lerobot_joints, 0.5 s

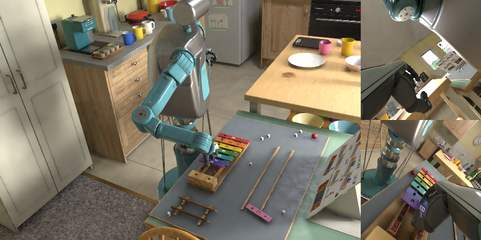R joints -45 48 47 104 101 -86 -88, 202 -479 66, -4 2 -100, 37 93 0, 11, tips 17 28 107, 17 64 108, 6 45 63. L joints -58 5 54 127 139 -76 -98, 159 321 182, 59 -49 -64, -49 41 -76, 19, tips 16 -23 106, 17 -71 108, 7 -44 74. Torso joints 327. Base. Camera 368 -1693 1098, -19 82 -54, 98 17 -9
{"right_j1.pos": -44.5, "right_j2.pos": 48.5, "right_j3.pos": 46.9, "right_j4.pos": 103.8, "right_j5.pos": 100.6, "right_j6.pos": -85.8, "right_j7.pos": -87.6, "right_grip.pos": 12, "right_thumb_x.pos": 17.4, "right_thumb_y.pos": 28.0, "right_thumb_z.pos": 106.9, "right_index_x.pos": 17.5, "right_index_y.pos": 64.4, "right_index_z.pos": 108.2, "right_middle_x.pos": 6.5, "right_middle_y.pos": 44.6, "right_middle_z.pos": 62.6, "left_j1.pos": -58.5, "left_j2.pos": 5.0, "left_j3.pos": 54.5, "left_j4.pos": 127.3, "left_j5.pos": 138.6, "left_j6.pos": -76.3, "left_j7.pos": -97.5, "left_grip.pos": 20, "left_thumb_x.pos": 16.4, "left_thumb_y.pos": -23.0, "left_thumb_z.pos": 106.2, "left_index_x.pos": 16.9, "left_index_y.pos": -70.7, "left_index_z.pos": 107.6, "left_middle_x.pos": 6.5, "left_middle_y.pos": -43.8, "left_middle_z.pos": 74.0, "t1.pos": 327.3, "forward.pos": 0.0, "left.pos": 0.0, "turn_left.pos": 0.0}

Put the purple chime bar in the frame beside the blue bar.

{"right_j1.pos": -43.5, "right_j2.pos": 50.0, "right_j3.pos": 44.3, "right_j4.pos": 101.8, "right_j5.pos": 100.4, "right_j6.pos": -85.9, "right_j7.pos": -87.5, "right_grip.pos": 0, "right_thumb_x.pos": 17.0, "right_thumb_y.pos": 34.9, "right_thumb_z.pos": 103.1, "right_index_x.pos": 18.8, "right_index_y.pos": 56.3, "right_index_z.pos": 104.6, "right_middle_x.pos": 6.5, "right_middle_y.pos": 44.7, "right_middle_z.pos": 62.5, "left_j1.pos": -58.5, "left_j2.pos": 5.0, "left_j3.pos": 54.5, "left_j4.pos": 127.2, "left_j5.pos": 138.7, "left_j6.pos": -76.3, "left_j7.pos": -97.5, "left_grip.pos": 20, "left_thumb_x.pos": 16.3, "left_thumb_y.pos": -23.1, "left_thumb_z.pos": 106.1, "left_index_x.pos": 16.8, "left_index_y.pos": -70.7, "left_index_z.pos": 107.5, "left_middle_x.pos": 6.5, "left_middle_y.pos": -43.7, "left_middle_z.pos": 73.5, "t1.pos": 327.3, "forward.pos": 0.0, "left.pos": -0.1, "turn_left.pos": 0.0}
